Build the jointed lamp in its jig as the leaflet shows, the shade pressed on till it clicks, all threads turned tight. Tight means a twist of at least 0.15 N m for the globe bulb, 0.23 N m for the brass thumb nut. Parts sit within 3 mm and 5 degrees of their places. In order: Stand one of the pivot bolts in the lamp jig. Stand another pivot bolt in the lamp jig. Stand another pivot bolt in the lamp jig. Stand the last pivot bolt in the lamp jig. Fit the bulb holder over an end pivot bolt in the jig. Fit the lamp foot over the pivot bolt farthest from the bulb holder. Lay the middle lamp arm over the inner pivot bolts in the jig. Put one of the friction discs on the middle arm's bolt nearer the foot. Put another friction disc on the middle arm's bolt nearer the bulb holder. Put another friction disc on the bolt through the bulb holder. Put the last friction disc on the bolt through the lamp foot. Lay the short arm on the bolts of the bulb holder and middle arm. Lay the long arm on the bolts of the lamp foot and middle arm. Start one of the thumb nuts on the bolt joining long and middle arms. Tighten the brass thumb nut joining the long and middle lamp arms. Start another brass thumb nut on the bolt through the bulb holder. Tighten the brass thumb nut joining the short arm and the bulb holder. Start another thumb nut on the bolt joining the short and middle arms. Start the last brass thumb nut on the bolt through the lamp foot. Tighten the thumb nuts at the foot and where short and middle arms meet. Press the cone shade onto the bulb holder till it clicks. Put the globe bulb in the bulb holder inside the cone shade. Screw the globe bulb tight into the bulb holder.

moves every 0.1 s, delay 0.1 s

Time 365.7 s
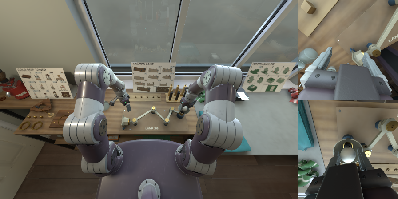C554 R567674352500600500403500475053e558560312 L452674357500600500565500424094e452560315 E500554

R500499499500457500500
R500500500500448500500
R500500500500446500500
R500499499500445500500
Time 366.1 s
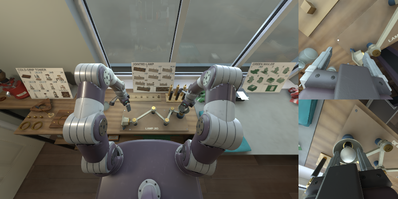C554 R567674352500600500443500418053e558560312 L452674357500600500565500424094e452560315 E500554

R500499499500445500500
R500499499500446500500
R500499499500446500500
R500499499500446500500
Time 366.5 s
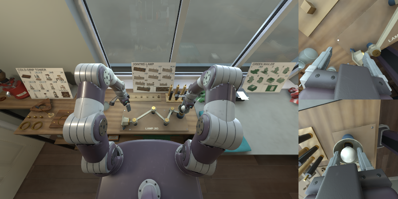C554 R567674352500600500520500402053e558560312 L452674357500600500565500424094e452560315 E500554

R500499499500446500500
R499499499500445500500
R499499498500445500500
R500499498500446499500
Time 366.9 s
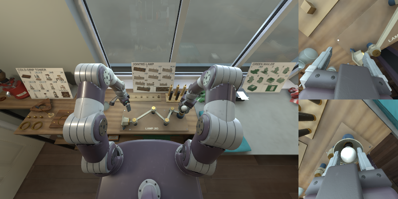C554 R567674352499600500585501447053e558560312 L452674357500600500565500424094e452560315 E500554

R500499499500446499500
R500499499500445500500
R500499499500445500500
R500499499500446500500
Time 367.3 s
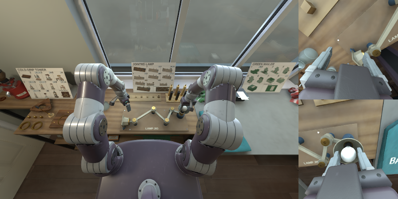C554 R567674352500600500597500526053e558560312 L452674357500600500565500424094e452560315 E500554

R499499499500446500500
R500499499500446500500
R500500499500446500500
R500499499500446499500
